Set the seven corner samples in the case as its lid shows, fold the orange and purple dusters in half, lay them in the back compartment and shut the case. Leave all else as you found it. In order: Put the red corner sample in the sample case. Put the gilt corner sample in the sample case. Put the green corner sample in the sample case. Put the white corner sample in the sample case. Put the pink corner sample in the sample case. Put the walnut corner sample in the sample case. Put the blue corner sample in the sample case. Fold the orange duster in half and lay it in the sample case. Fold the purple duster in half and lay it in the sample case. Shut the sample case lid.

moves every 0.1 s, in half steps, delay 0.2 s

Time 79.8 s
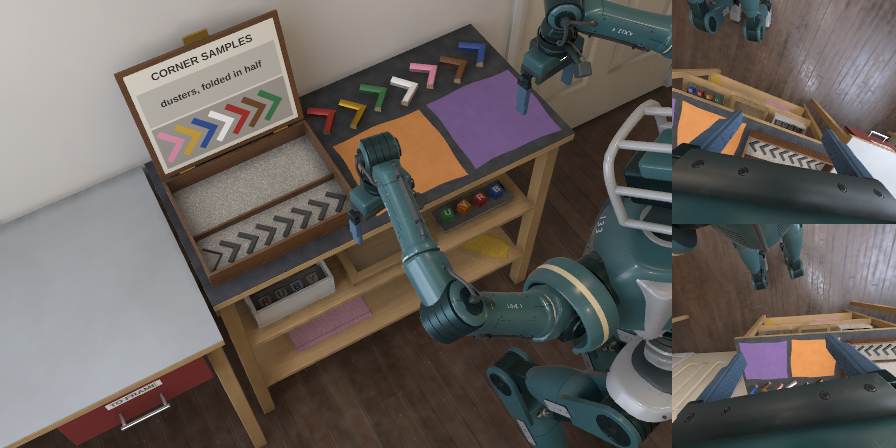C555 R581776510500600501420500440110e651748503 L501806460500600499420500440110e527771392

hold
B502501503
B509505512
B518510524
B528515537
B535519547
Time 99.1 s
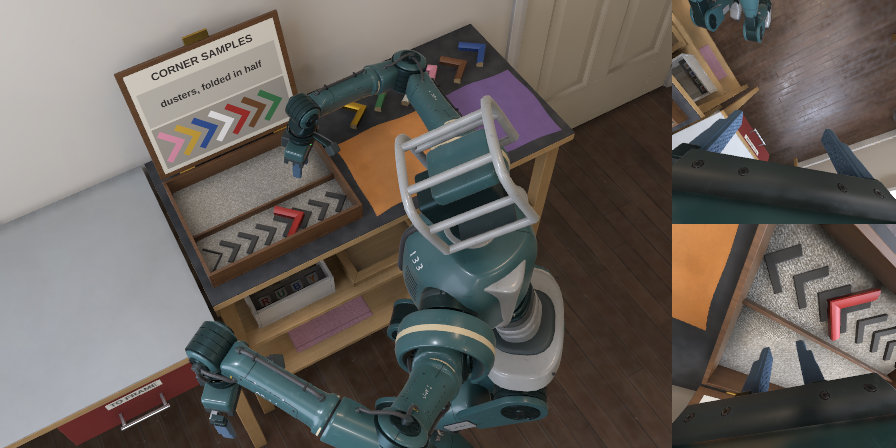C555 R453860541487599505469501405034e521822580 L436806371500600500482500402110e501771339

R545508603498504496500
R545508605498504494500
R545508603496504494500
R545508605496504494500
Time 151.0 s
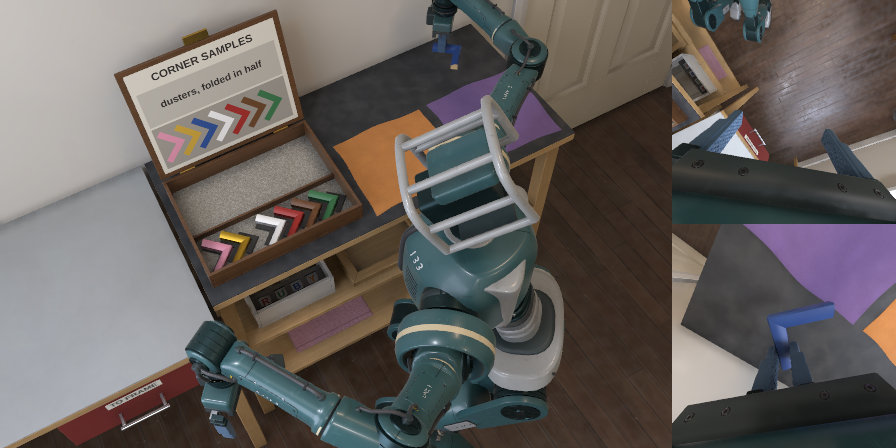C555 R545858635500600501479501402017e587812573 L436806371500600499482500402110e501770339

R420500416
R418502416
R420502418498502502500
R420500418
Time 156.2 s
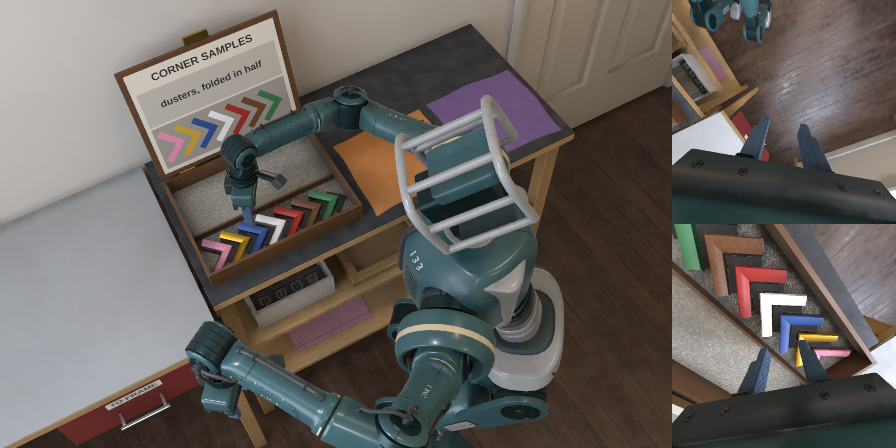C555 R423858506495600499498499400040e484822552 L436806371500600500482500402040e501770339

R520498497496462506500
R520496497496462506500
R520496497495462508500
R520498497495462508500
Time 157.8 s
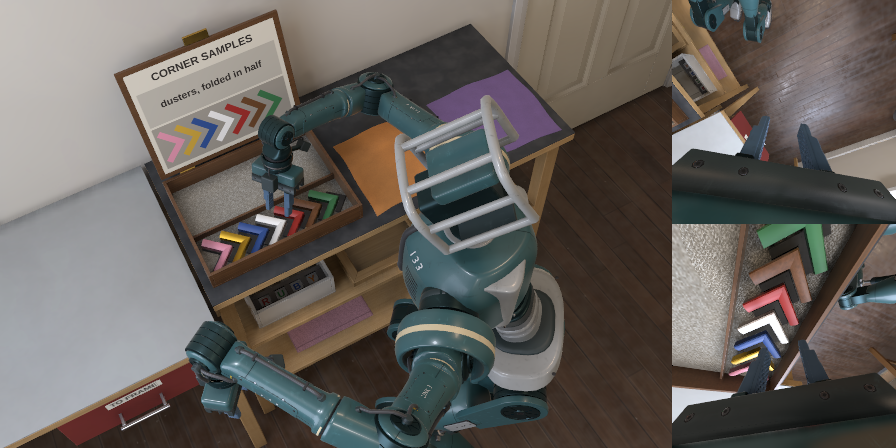C555 R442855505491597476591498458040e498826567 L436806371500600500482500402040e501770339

R512498501498480504500
hold
hold
hold
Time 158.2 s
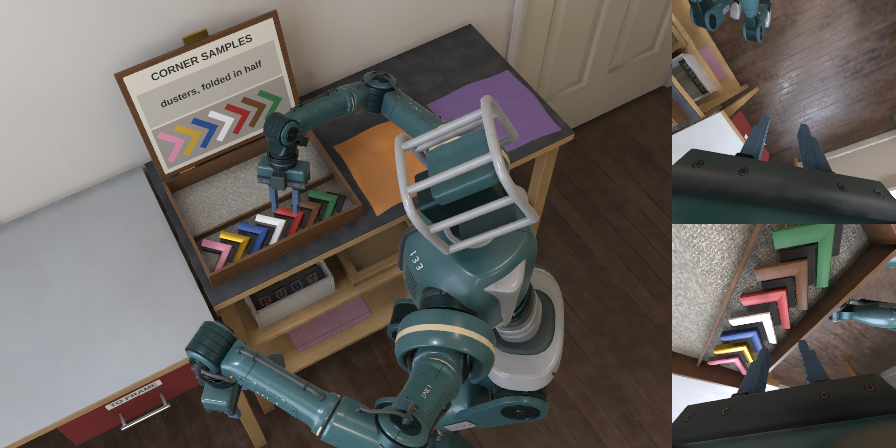C555 R445854504493596472598500479040e500827568 L436806371500600500482500402040e501770339

hold
L500500498
L503500492502500502500
L505500486504502502500
L507500482506502502500
L508502478508502503500e519516481
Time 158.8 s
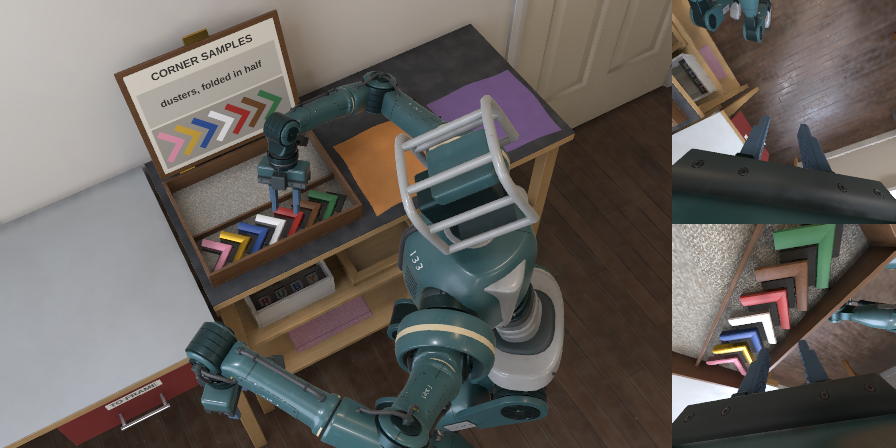C555 R445854504494596472598500479040e500827568 L436806370500600500482500402040e502771338

L510504475510504505500e524518478
L512506473512506507500e526524474
L514508471512508507500e528530470
L514510471514508507500e526536468
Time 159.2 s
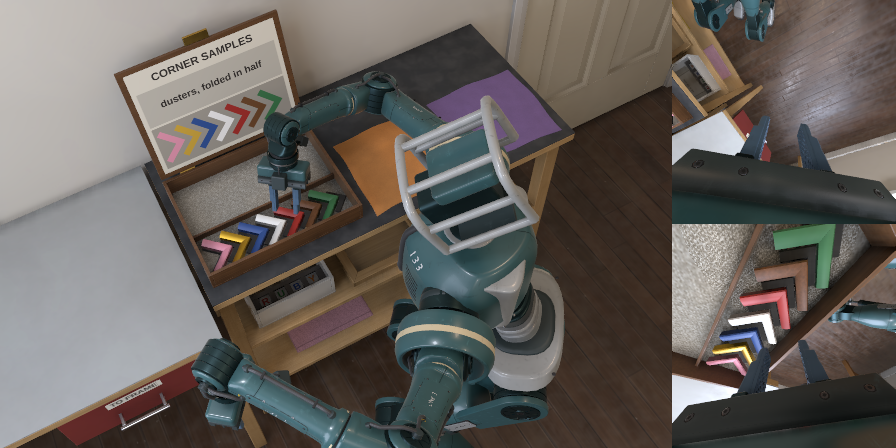C555 R445854504494596472598500479040e500827568 L438806366497600506480505402040e505774334

L514514473515510509500e526542468
L514518477517514509500e524550468
L511522483517516511500e520556469
L507524490519518511500e516558471
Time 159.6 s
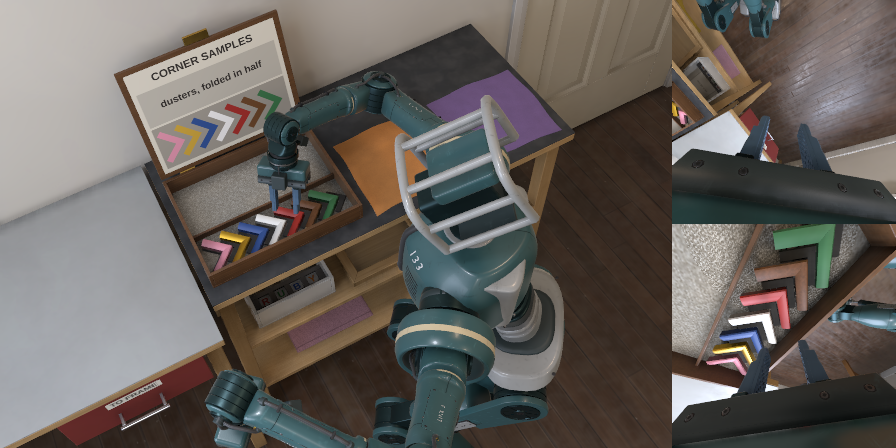C555 R445854504493596472598500479040e500827568 L441808360492598516474513404040e511782328

L504528498521524514500e510566473
L501528508521528516500e502570476
L498530522521530518500e495576480
L496526534519534517500e483574487
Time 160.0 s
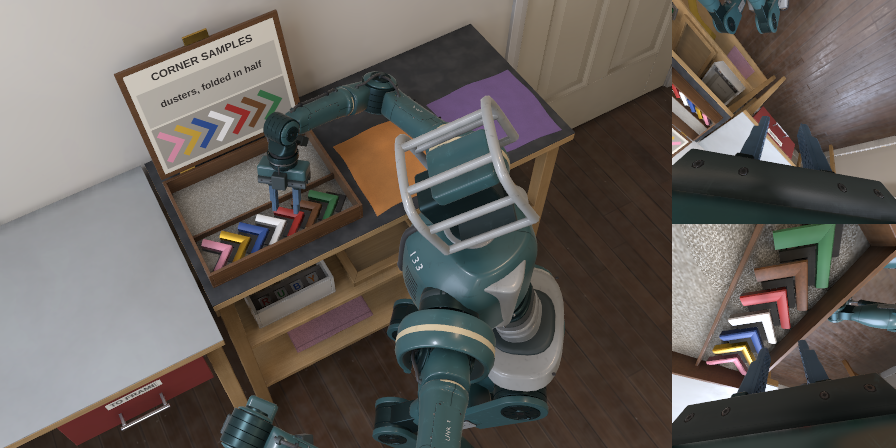C555 R445854504493596472598500479040e500827568 L442813358487594531459524412040e515794321

L491524547519538519500e472574492
L488518559519540521500e462572499
L485512573518544525500e453570507
Re502498502 L484510585516546525500e443562514
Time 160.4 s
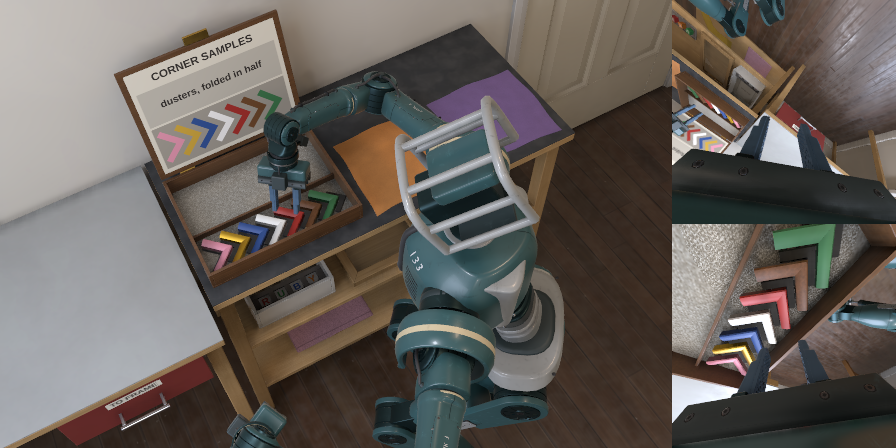C555 R445854504494596472598500479040e500827568 L442819364485586548436528429040e511810318

L481508595514546523500e432550521
L478508607513544519500e426538529
L478514613511540515500e421526536
L480520613509536511500e429514537
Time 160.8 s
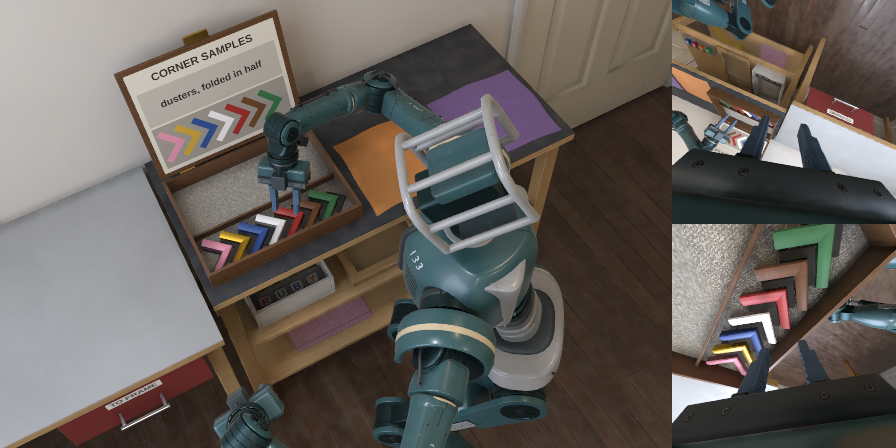C555 R445854504493596472598500479040e500827568 L438821381488577563413522457040e500823321

L484524609506530504500e433504539
L487528603502526502500e439496540
L491530600498522502500e443486540
L497534594496520502500e449478538
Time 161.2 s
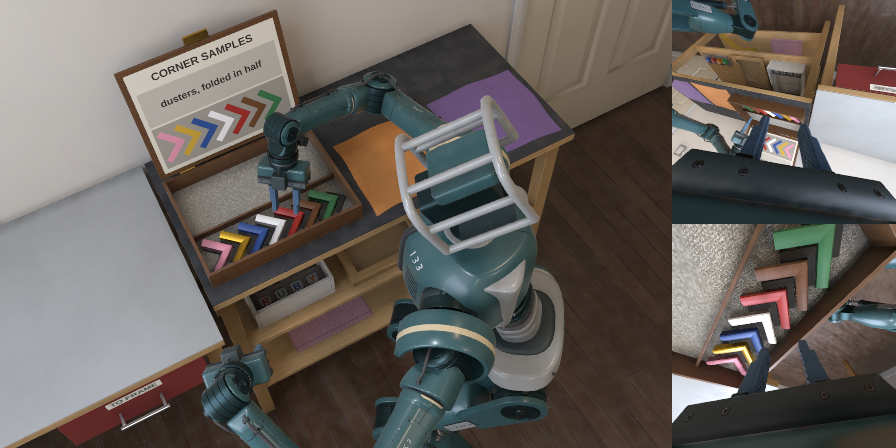C555 R445854504493596472598500479040e500827568 L435825401499573569403517480040e484827329

Re500494502 L502534588492520503500e453474543
L502534582490518503500e453470543
Re502494502 L505534577488518505500e459464543
L507536567485516507500e463462543
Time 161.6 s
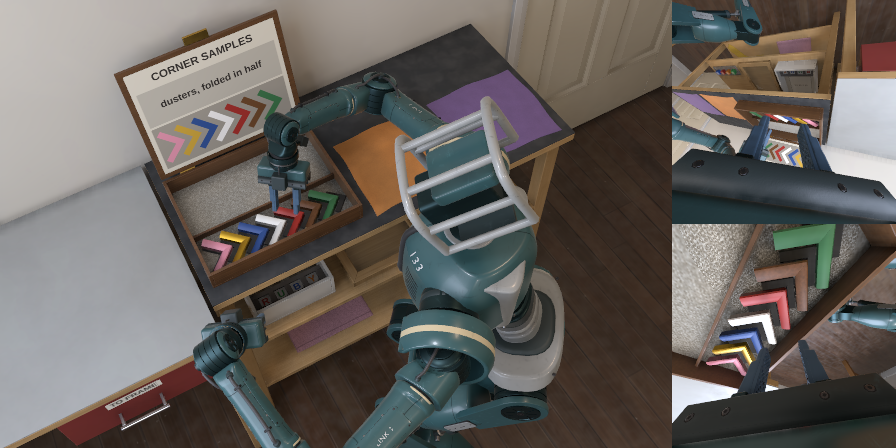C555 R445855504494596472598500479040e500827568 L433831422510574566401516497040e472823338

L506534557485514507500e469462540
L507536547485514509500e475456538
L503536538483512509500e479458537
L502532530483510509500e483456535
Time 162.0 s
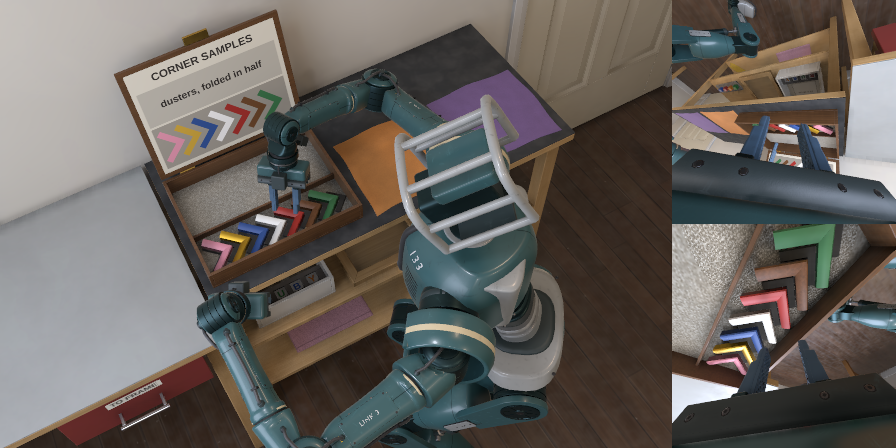C555 R445854504493596472598500479040e501826569 L435839439515582556401512510040e464815347

L500530524483508509500e486460533
L499530516485508509500e490460531
L497526510485506509500e494462528
L494522506485506509500e496466524
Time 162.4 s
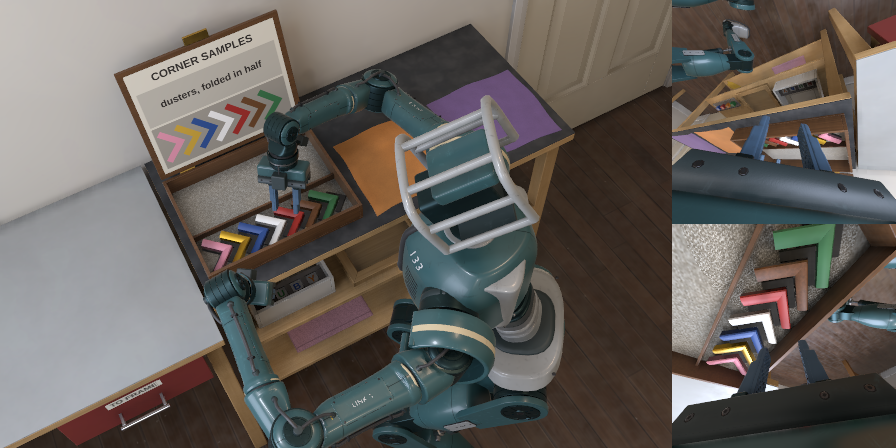C555 R445854504493596472598500479040e501826568 L435847445514589544402507516040e460806354

L494520502487504509500e496472522
L492518501489504507500e499472518
L494514500491502507500e501476514
L494510498492502505500e501482512
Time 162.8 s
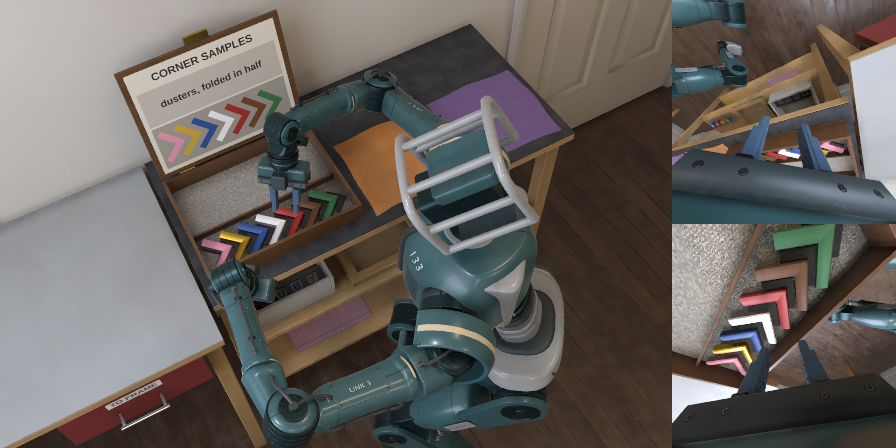C555 R445854504494596472598500479040e501826568 L434852447510593534402503520040e459799360

L496506498e501486508
L498504498498500502500e500494504
L498502500498500502500e500496502
hold
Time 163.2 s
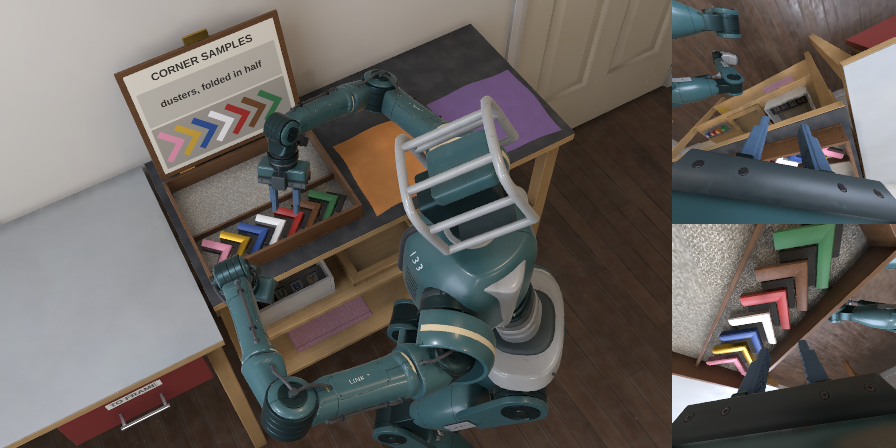C555 R445854504494596472598500479040e501826568 L433854447507595529402501522040e459795363

R500500500 L500500500
hold
hold
B500500497
B500499489
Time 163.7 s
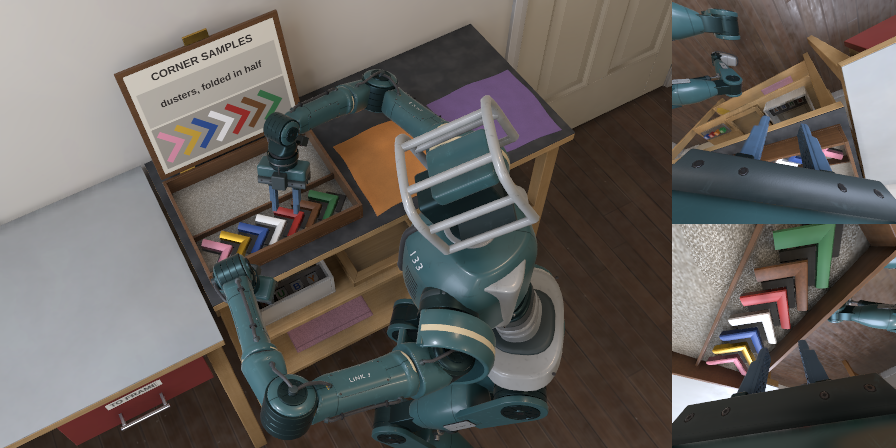C555 R445854504494596472598500479040e501826568 L433854447506596528402500522040e459794363

B499498479
B498497468
B498496458
B497495447
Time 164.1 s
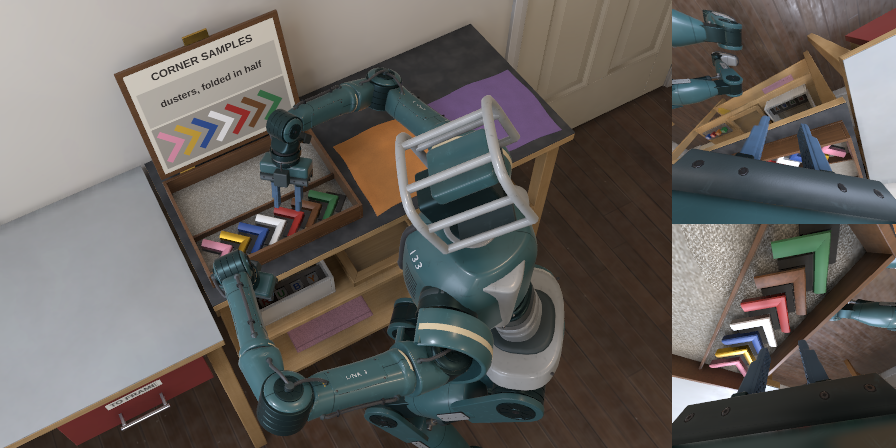C555 R447854506493596472597500477040e504826570 L433854449507596528403500523040e457794366

B497494439
B497493433
B497493426
B496493421
